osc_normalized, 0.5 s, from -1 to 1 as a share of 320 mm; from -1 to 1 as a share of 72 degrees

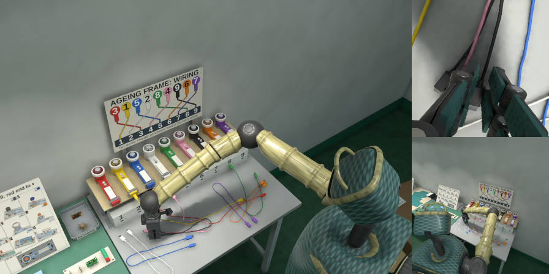R 746 191 36, 0 0 -100, -76 65 0, 15. Camera -10 711 1464, 49 -54 -68, -73 -69 2

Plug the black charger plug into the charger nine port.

[-0.037, -0.041, 0.358, -0.001, 0.001, -0.084, 1.00]
